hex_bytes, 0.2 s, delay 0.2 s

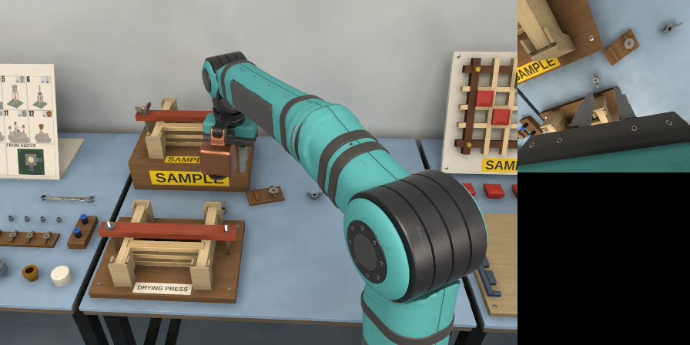R -73 661 852, -1 100 0, 98 1 -20, 36. Camera 802, -1 63 78, 100 2 0

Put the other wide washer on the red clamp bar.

8C58D9974817800834ACE
